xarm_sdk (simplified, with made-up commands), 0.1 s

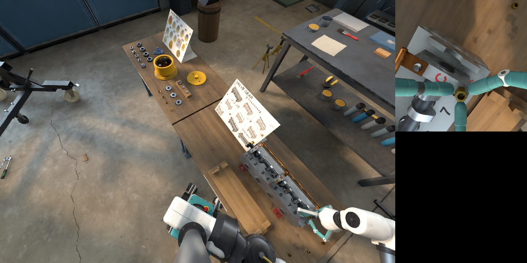R 282 -475 170, 0 0 -100, -88 47 0, 20, tips 0 -16 167, 14 8 168, -15 8 168. Base. Camera 86 17 1017, 39 21 -89, 46 -89 -1
arm.set_servo_cartesian([282.3, -474.7, 170.4, 179.8, -0.1, -117.8])
arm.set_gripper_position(99)
arm.move_thumb(0.0, -16.5, 167.0)
arm.move_index(14.3, 8.3, 167.6)
arm.move_middle(-14.7, 7.8, 167.8)
base.move(0.0, 0.0, 0.0)

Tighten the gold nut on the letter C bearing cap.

arm.set_servo_cartesian([282.3, -474.4, 170.8, 179.8, 0.0, -79.5])
arm.set_gripper_position(98)
arm.move_thumb(0.0, -16.4, 167.0)
arm.move_index(14.2, 8.8, 167.4)
arm.move_middle(-14.4, 7.6, 167.8)
base.move(0.1, -0.1, 0.0)
